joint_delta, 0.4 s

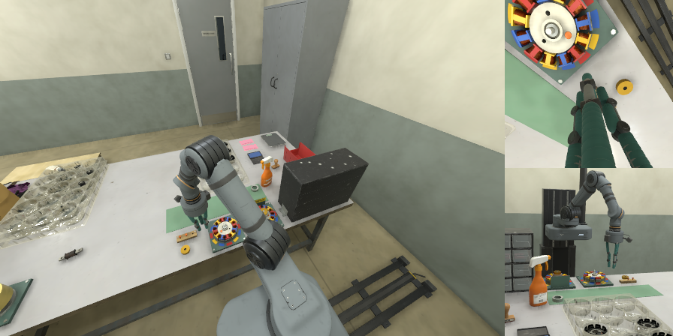R joints -6 -25 35 112 -10 39 111, 516 196 97, 0 0 -100, -100 0 0, 24. Torso joints 759. Base. Camera 19 137 821, 71 -28 -64, -37 -93 0

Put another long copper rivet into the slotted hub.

R425527629333489541537500 B500500500
